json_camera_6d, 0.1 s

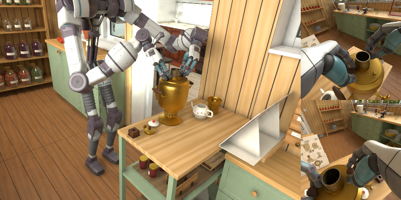R 91 -139 1228, 52 78 34, -5 43 -90, 19, tips 21 38 153, 34 78 154, 8 77 154. L 189 -167 1299, -48 83 30, -19 -43 88, 20, tips 22 -38 154, 34 -77 154, 9 -79 155. Base. Camera 708, 5 -90 -43
{"right": {"position": [0.091, -0.139, 1.228], "rotation": [0.853, -0.449, -0.267, -0.055, 0.432, -0.900], "gripper": 0.019, "thumb": [0.021, 0.038, 0.153], "index": [0.034, 0.078, 0.154], "middle": [0.008, 0.077, 0.154]}, "left": {"position": [0.189, -0.167, 1.299], "rotation": [-0.860, -0.364, -0.359, -0.186, -0.432, 0.882], "gripper": 0.020, "thumb": [0.022, -0.038, 0.154], "index": [0.034, -0.077, 0.154], "middle": [0.009, -0.079, 0.155]}, "base": [0.000, 0.000, 0.000]}

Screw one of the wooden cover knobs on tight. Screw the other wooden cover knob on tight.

{"right": {"position": [0.091, -0.138, 1.227], "rotation": [0.852, -0.494, -0.173, 0.072, 0.437, -0.897], "gripper": 0.020, "thumb": [0.021, 0.038, 0.153], "index": [0.034, 0.079, 0.154], "middle": [0.008, 0.078, 0.154]}, "left": {"position": [0.188, -0.168, 1.299], "rotation": [-0.833, -0.318, -0.453, -0.301, -0.425, 0.853], "gripper": 0.021, "thumb": [0.022, -0.039, 0.153], "index": [0.034, -0.079, 0.154], "middle": [0.009, -0.081, 0.155]}, "base": [0.000, 0.000, 0.000]}
